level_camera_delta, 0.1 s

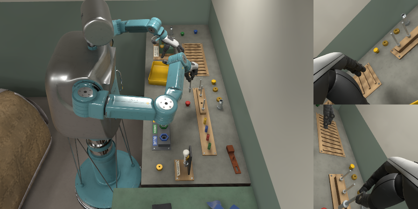R 168 930 1118, 8 99 7, 73 -10 68, 0, tips 15 39 124, 16 56 125, 6 44 64. L 82 971 1379, 0 100 0, -100 0 -1, 96, tips 15 12 123, 21 -106 124, 4 -106 125. Base. Camera 1139, -1 71 71, 100 1 0

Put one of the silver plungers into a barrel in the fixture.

R446497496499493501500t500508497i501493498m500500500 L500500500 B500500500
